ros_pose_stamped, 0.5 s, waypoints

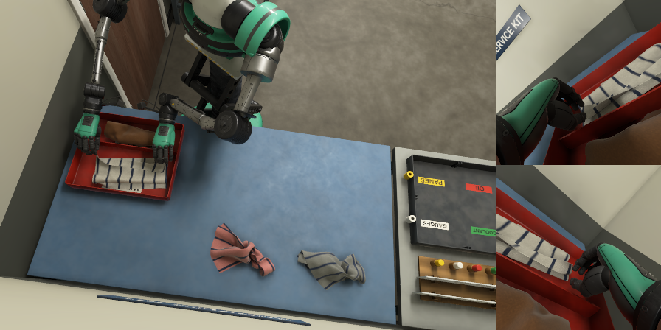R 607 -92 870, 41 29 -86, 71 49 50, 13, tips 15 33 124, 21 61 125, 4 61 125, -13 60 122, -28 62 109. L 462 112 869, 42 29 -86, -70 -50 -51, 10, tips 15 -34 124, 21 -59 125, 4 -59 125, -12 -59 121, -28 -61 109. Base. Camera 655 625 2083, -31 -19 -93, -66 75 7
right_pose: {position: {x: 0.6069, y: -0.0916, z: 0.8699}, orientation: {x: 0.448, y: 0.855, z: 0.232, w: 0.121}}
right_gripper: {position: 0.0132}
right_thumb: {thumb_x: 0.0146, thumb_y: 0.0327, thumb_z: 0.1240}
right_index: {index_x: 0.0211, index_y: 0.0607, index_z: 0.1247}
right_middle: {middle_x: 0.0041, middle_y: 0.0611, middle_z: 0.1249}
right_ring: {ring_x: -0.0126, ring_y: 0.0604, ring_z: 0.1215}
right_little: {little_x: -0.0276, little_y: 0.0619, little_z: 0.1094}
left_pose: {position: {x: 0.4625, y: 0.1122, z: 0.8690}, orientation: {x: -0.858, y: 0.442, z: -0.125, w: 0.232}}
left_gripper: {position: 0.0102}
left_thumb: {thumb_x: 0.0148, thumb_y: -0.0339, thumb_z: 0.1245}
left_index: {index_x: 0.0210, index_y: -0.0595, index_z: 0.1253}
left_middle: {middle_x: 0.0043, middle_y: -0.0589, middle_z: 0.1251}
left_ring: {ring_x: -0.0125, ring_y: -0.0586, ring_z: 0.1213}
left_little: {little_x: -0.0280, little_y: -0.0606, little_z: 0.1094}
base: {forward: 0.0000, left: 0.0000, turn_left: 0.000}

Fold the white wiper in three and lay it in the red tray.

right_pose: {position: {x: 0.5988, y: -0.0979, z: 0.9096}, orientation: {x: 0.448, y: 0.855, z: 0.232, w: 0.120}}
right_gripper: {position: 0.0294}
right_thumb: {thumb_x: 0.0146, thumb_y: 0.0242, thumb_z: 0.1241}
right_index: {index_x: 0.0211, index_y: 0.0694, index_z: 0.1247}
right_middle: {middle_x: 0.0041, middle_y: 0.0689, middle_z: 0.1249}
right_ring: {ring_x: -0.0126, ring_y: 0.0692, ring_z: 0.1215}
right_little: {little_x: -0.0276, little_y: 0.0716, little_z: 0.1094}
left_pose: {position: {x: 0.4538, y: 0.1062, z: 0.9080}, orientation: {x: -0.858, y: 0.442, z: -0.125, w: 0.232}}
left_gripper: {position: 0.0305}
left_thumb: {thumb_x: 0.0149, thumb_y: -0.0240, thumb_z: 0.1245}
left_index: {index_x: 0.0208, index_y: -0.0694, index_z: 0.1251}
left_middle: {middle_x: 0.0043, middle_y: -0.0692, middle_z: 0.1251}
left_ring: {ring_x: -0.0125, ring_y: -0.0692, ring_z: 0.1213}
left_little: {little_x: -0.0278, little_y: -0.0721, little_z: 0.1094}
base: {forward: 0.0000, left: 0.0001, turn_left: 0.000}
